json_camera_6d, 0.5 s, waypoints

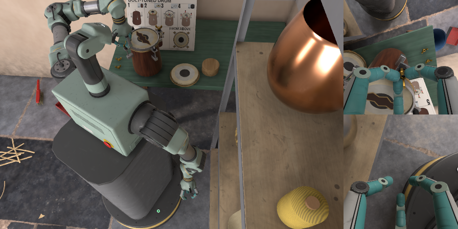R 103 497 1462, 5 83 55, -93 -15 32, 36, tips 0 -26 146, 22 13 147, -22 13 147. L -236 -355 1233, 4 53 85, -99 13 -3, 9, tips 0 16 131, 8 -5 129, -7 -10 129. Base. Camera 1839, -4 -53 -85
{"right": {"position": [0.103, 0.497, 1.462], "rotation": [-0.352, 0.531, -0.771, -0.934, -0.152, 0.323], "gripper": 0.036, "thumb": [0.000, -0.026, 0.146], "index": [0.022, 0.013, 0.147], "middle": [-0.022, 0.013, 0.147]}, "left": {"position": [-0.236, -0.355, 1.233], "rotation": [0.122, 0.838, -0.532, -0.992, 0.127, -0.028], "gripper": 0.009, "thumb": [0.000, 0.016, 0.131], "index": [0.008, -0.005, 0.129], "middle": [-0.007, -0.010, 0.129]}, "base": [0.000, 0.000, 0.000]}

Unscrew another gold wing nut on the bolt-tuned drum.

{"right": {"position": [0.103, 0.496, 1.462], "rotation": [-0.353, 0.531, -0.770, -0.934, -0.151, 0.324], "gripper": 0.036, "thumb": [0.000, -0.026, 0.147], "index": [0.023, 0.013, 0.147], "middle": [-0.022, 0.013, 0.147]}, "left": {"position": [-0.241, -0.356, 1.236], "rotation": [-0.606, 0.687, -0.402, -0.795, -0.496, 0.350], "gripper": 0.041, "thumb": [0.000, 0.030, 0.132], "index": [0.027, -0.015, 0.131], "middle": [-0.024, -0.017, 0.132]}, "base": [0.000, 0.000, 0.000]}
